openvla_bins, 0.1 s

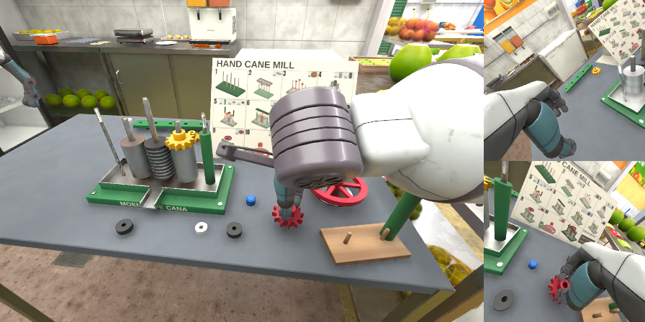R 96 93 440, 0 81 58, 39 -54 75, 17, tips 22 40 152, 34 76 154, 9 80 153. L -534 -128 486, 0 80 60, -38 55 -74, 62, tips 21 -17 153, 34 -99 155, 9 -99 154. Base. Head 7 36. Camera 397, 0 -81 -59

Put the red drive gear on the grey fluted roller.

119 114 122 128 125 126 4 128 130 127 128 127 128 129 127 128 128 128 128 128 128 128 133 128 128 128 128 128 128 128 128 128 128 128 128 128 128
